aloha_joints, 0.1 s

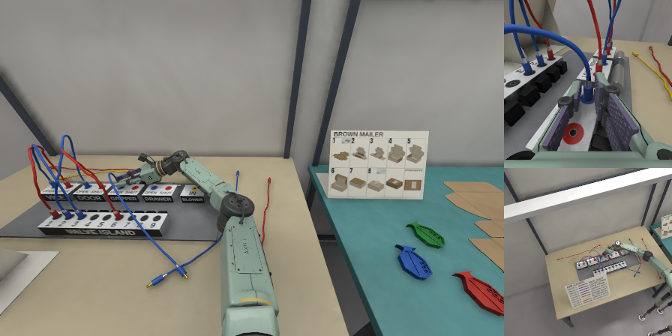R joints -4 78 -74 46 -37 61 -79, 767 535 73, -30 93 -22, 95 31 0, 19. Torso joints 618. Base. Camera 244 3 515, 82 2 -57, 3 -100 0
[-0.074, 1.361, -1.285, 0.810, -0.639, 1.072, -1.381, 0.16, 0.618, 0.000, 0.000, 0.000]

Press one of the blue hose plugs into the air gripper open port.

[-0.079, 1.366, -1.289, 0.802, -0.642, 1.075, -1.376, 0.24, 0.618, 0.000, 0.000, 0.000]
